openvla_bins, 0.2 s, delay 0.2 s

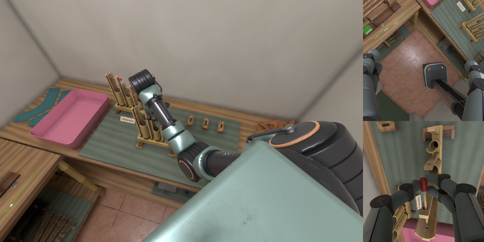R -119 -31 764, 6 43 90, -27 88 -40, 7, tips 0 -12 146, 12 12 147, -12 12 147. L -519 140 88, -9 22 97, 87 -45 19, 126, tips 0 75 145, 12 -74 147, -12 -74 147. Base. Head -38 52. Camera 877, 0 -62 -78

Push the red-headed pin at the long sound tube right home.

123 127 129 128 129 128 0 128 128 128 128 128 128 128 128 128 128 128 128 128 128 128 255 128 128 128 128 128 128 128 128 128 128 128 128 128 128
